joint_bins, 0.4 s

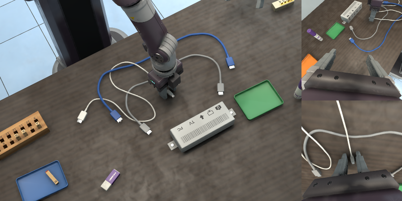R joints -23 61 27 68 -4 21 21, 477 -17 13, 5 -1 -100, -10 100 -1, 28. L joints 38 42 29 93 72 46 -1, 447 302 144, 41 -55 -73, -91 -32 -26, 94. Torso joints 799. Camera 1001 -400 1270, -38 23 -90, 62 78 -6

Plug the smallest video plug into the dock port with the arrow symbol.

128 128 128 128 128 129 128 0 128 128 128 128 128 128 128 255 128
